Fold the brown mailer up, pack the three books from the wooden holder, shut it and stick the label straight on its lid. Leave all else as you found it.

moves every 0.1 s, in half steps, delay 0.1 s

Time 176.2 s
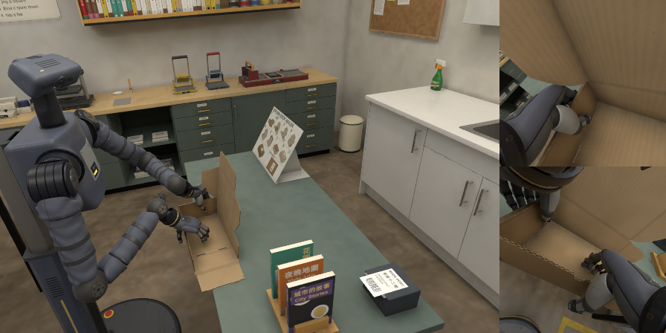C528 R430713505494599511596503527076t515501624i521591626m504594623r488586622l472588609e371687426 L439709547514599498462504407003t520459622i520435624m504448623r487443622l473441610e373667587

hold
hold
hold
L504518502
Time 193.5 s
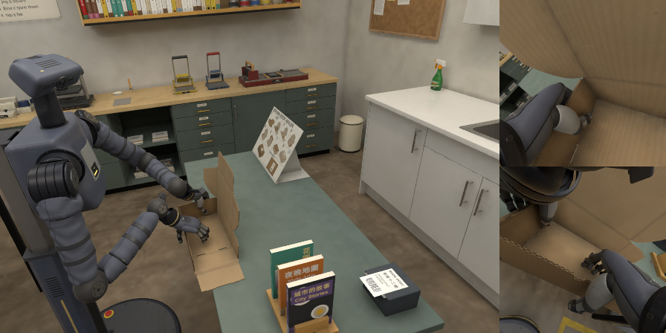C528 R430713505494599511596503527076t515501624i521591626m504594623r488586622l472588609e371687425 L439712548513599499462504408001t522459622i520437624m504449624r487446621l472444609e372668587

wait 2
Lm500509496
Lt494480491i501512496m500508497
Lt493485494i501510497m500506498
Lt493488495i501508497
Lt492490496i500507498m500504498
Lt492492497i500506498
Lt492493498i501505499
Lt492494498i501505499m501503499
Lt492491496i501506498m501504498
Lt494481492i500512497m501506497
Lt495476489i500514496m501508496
hold
Li500514495
Lt493477488m500509495
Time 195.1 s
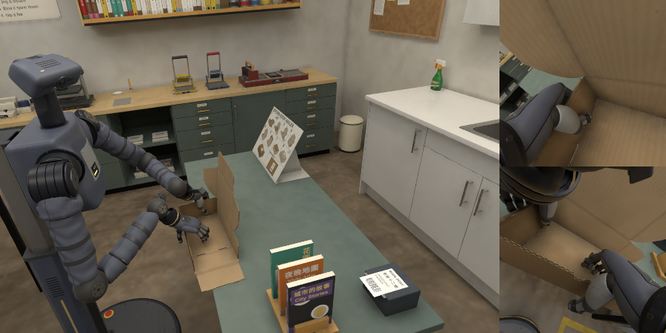C528 R430713505494599511596503527076t515501624i521591626m504594623r488586622l472588609e371687425 L439712548513599499462504408001t523459622i520437625m505449625r487447621l473445609e372668587

hold
Lt492480490i500512496m500508496
Lt491485493i500509497m500506497
Lt491488495i501508498
Lt490490496i501506498m500505497
Lt490492497i501506499m500504498
Lt490493497i500505499
Lt490494498
Lt494496498i500503499m500503499
L502510499t498498500i501501500m500501500
L502508499t500501500i500499500m500499500r500499500l500499500
L502506499t500502500i500498500m500498500r500497500l500497500
L502504499t499503500i500497500m500496500r500496500l500496500
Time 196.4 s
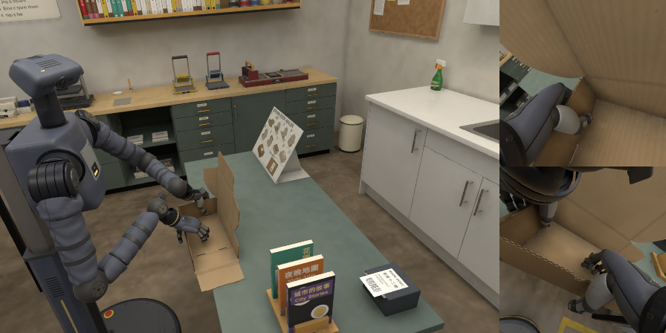C528 R430713505494599511596503527076t515501624i521591626m504593623r488586622l472588609e371687425 L439712548513599499462504408005t522462623i520435625m504449625r487446621l473444609e372668587

L502500499t499504500i500496500m500496500r500495500l500495500
L503498501m500496500r500497500l500497500e505494504
L503498501m500498500
Lt499501500
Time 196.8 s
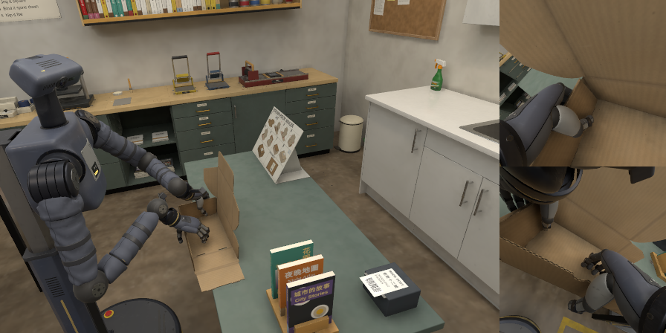C528 R430713505494599511596503527076t515501624i521591626m504593623r488586622l472588609e371687425 L439712547513599498461503408014t522466623i520431625m504444625r487441621l473439609e373667587

Li500503500
Lt499499500i500505500
Lt499499499i500506500
Lt499498499i500506500
Li501506499
